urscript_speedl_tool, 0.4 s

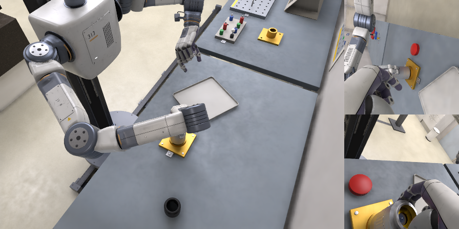R 23 748 493, 0 100 -1, -26 1 97, 52, tips 15 14 125, 24 80 125, 6 81 125, -10 40 64, -21 39 58. L 78 670 746, 41 82 -41, 71 0 71, 44, tips 15 -6 124, 15 -87 125, 6 -44 74, -10 -41 66, -21 -39 60. Base. Camera 842, 0 80 60, 100 0 0

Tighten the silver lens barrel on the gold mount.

speedl(in_tool([0.001, 0.000, 0.001, 0.00, 0.01, 1.21]), a=5) # right
rq_move(159) # right
set_thumb([0.001, 0.011, -0.003]) # right
set_index([0.000, -0.009, 0.000]) # right
set_middle([0.001, -0.010, -0.001]) # right
set_ring([0.000, 0.000, -0.008]) # right
set_little([0.002, 0.000, -0.004]) # right
speedl(in_tool([0.000, 0.000, 0.000, 0.00, 0.00, 0.00]), a=5) # left
rq_move(138) # left
set_thumb([0.000, 0.000, 0.000]) # left
set_index([0.000, 0.000, 0.000]) # left
set_middle([0.000, 0.000, 0.000]) # left
set_ring([0.000, 0.000, 0.000]) # left
set_little([0.000, 0.000, 0.000]) # left
set_base([0.000, 0.000, 0.000])
